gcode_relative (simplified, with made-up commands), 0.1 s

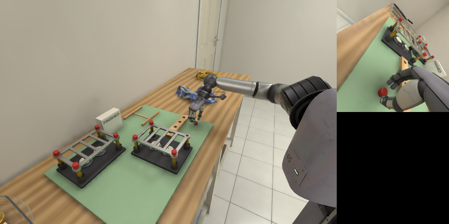R 371 -378 40, 0 0 -100, 62 79 0, 24, tips 12 21 105, 20 58 105, 5 58 105, -8 34 55. Base. Camera 329 312 497, 22 -83 -51, -97 -25 -2

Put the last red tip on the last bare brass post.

G91 G1 X-0.2 Y0.0 Z-1.4 A0.0 B0.0 C0.0 S13.0
